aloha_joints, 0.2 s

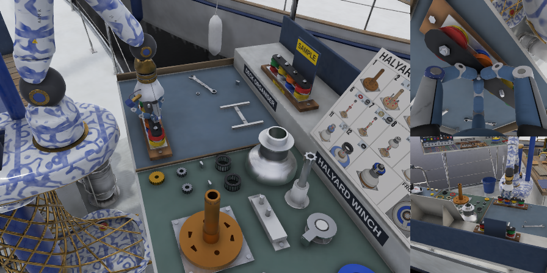R joints 12 8 10 141 -2 31 -99, 340 -11 931, 0 0 -100, -15 99 0, 8, tips 0 -12 132, 11 6 132, -10 6 132. Torso joints 551. Base. Camera 178 -838 1577, 29 69 -66, 92 -38 1
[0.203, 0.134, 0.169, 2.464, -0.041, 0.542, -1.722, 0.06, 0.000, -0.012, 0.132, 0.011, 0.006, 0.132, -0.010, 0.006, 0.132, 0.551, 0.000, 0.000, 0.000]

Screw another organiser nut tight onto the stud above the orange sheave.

[0.142, 0.134, 0.107, 2.464, -0.028, 0.541, -1.254, 0.00, 0.000, 0.002, 0.121, -0.008, -0.004, 0.115, 0.008, -0.005, 0.115, 0.551, 0.000, 0.000, 0.000]
